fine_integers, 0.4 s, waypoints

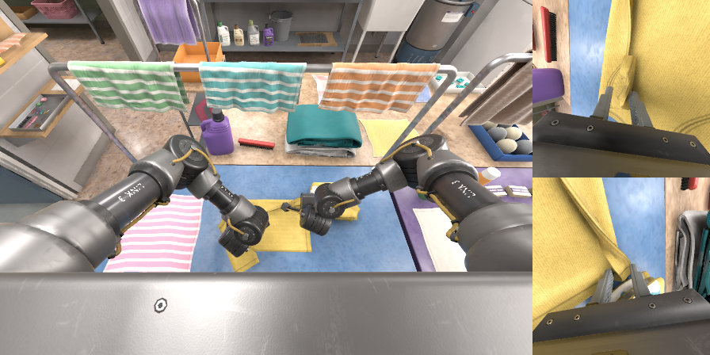R 459 -148 890, 64 -1 -77, 77 -1 64, 30. L 403 85 896, 64 0 -77, -77 1 -64, 30. Base. Head 0 58. Camera 119 0 1625, 53 0 -85, 0 -100 0
45932,-14799,89027,18278,18087,6502,3036,40258,8540,89577,-18095,18333,-6555,3026,0,0,0,-14,10134

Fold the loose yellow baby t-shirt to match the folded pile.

37939,-14679,90638,21098,20764,2347,3036,31579,8700,90670,-20811,21002,-2471,3026,-9,0,0,-3,10131
